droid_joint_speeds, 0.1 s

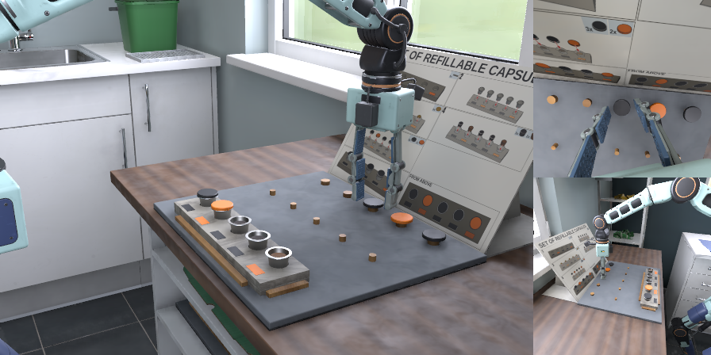R joints 13 61 8 59 -8 60 -20, 672 -103 47, 0 0 -100, 26 -97 0, 53. Torso joints 353. Camera -34 -797 424, 53 77 -34, 82 -57 0

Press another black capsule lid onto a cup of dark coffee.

[0.00, -0.01, 0.00, 0.01, 0.00, -0.01, 0.00, 0.62, 0.000]
